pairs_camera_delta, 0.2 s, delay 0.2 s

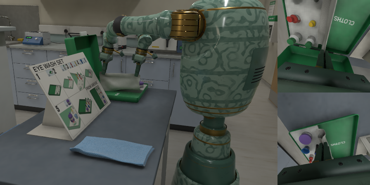R -12 -107 1369, -22 92 33, -23 28 -93, 3. L -210 -121 1399, -23 92 32, -21 27 -94, 3. Base. Camera 1249, 3 -95 -30

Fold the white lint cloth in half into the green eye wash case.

R: position x=-14 y=+73 z=-34 rotation rx=+0.4 ry=-0.1 rz=+0.2 grip=+3 | L: position x=-14 y=+72 z=-34 rotation rx=+0.2 ry=+0.0 rz=+0.2 grip=+3 | base forward=+0 left=+0 turn_left=+0.0
